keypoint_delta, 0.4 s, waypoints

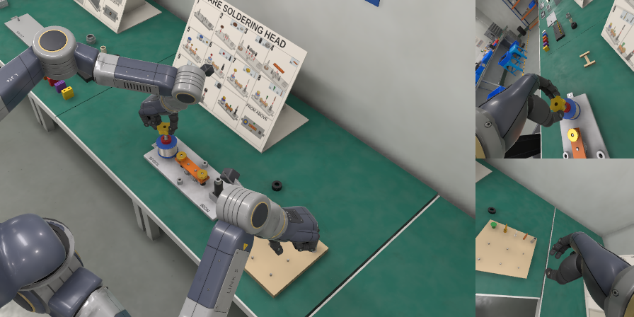R 97 906 587, 0 100 0, 88 0 48, 29, tips 15 24 125, 24 69 125, 6 69 125, -10 40 66, -21 39 59. L -195 986 996, 0 100 1, 82 0 -57, 29, tips 15 -23 124, 24 -67 125, 6 -67 125, -10 -42 56, -22 -42 51. Base. Camera 1097, 0 74 67, 100 0 0

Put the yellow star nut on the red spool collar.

R500500500496500498504500502t500500500i500500500m500500500r500501499l500500500 L501503501488500504512501487t502480495i499511498m500510497r500500500l500500500 B500500500
